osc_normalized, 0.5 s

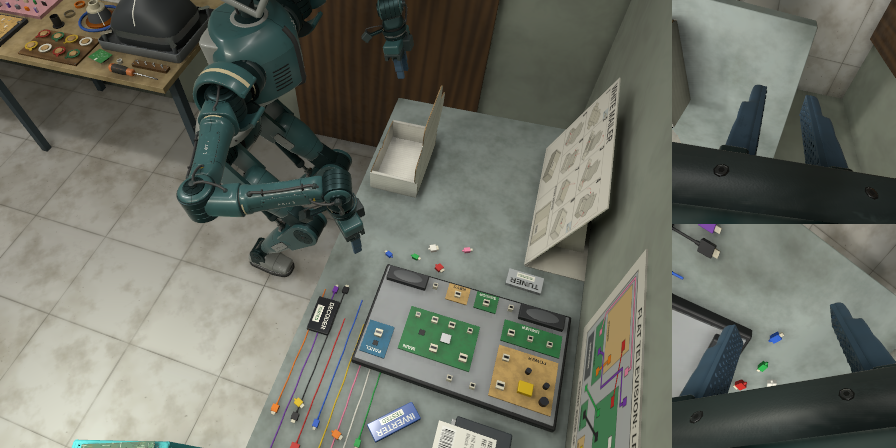R 433 -415 847, 4 11 -99, -70 71 5, 75. L 398 200 857, 21 -1 -98, 2 100 0, 30. Base. Camera 705 -1056 1876, -25 52 -81, 94 33 -7

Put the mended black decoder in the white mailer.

[-0.047, -0.603, 0.002, 0.065, -0.062, 0.564, -0.36, 0.000, 0.000, 0.000, 0.000, 0.000, 0.000, 0.46, 0.000, 0.000, 0.000]
